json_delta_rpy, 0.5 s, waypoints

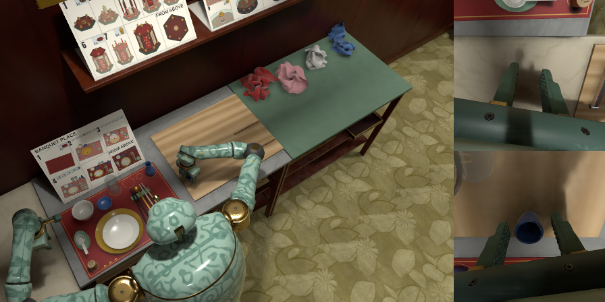R 470 -246 43, 1 1 -100, -98 -19 -1, 55. L 472 391 194, -1 0 -100, -96 26 1, 29. Base. Camera -292 161 1627, 41 -34 -84, -60 -80 3

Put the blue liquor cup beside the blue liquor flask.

{"right": {"position": {"x": 0.2, "y": -0.4, "z": -0.4}, "rotation": {"roll": 0.1, "pitch": -0.1, "yaw": 0.5}, "grip": 0.18}, "left": {"position": {"x": -0.6, "y": 0.6, "z": -0.2}}, "base": {"forward": -0.1, "left": 0.6, "turn_left": 0.0}}
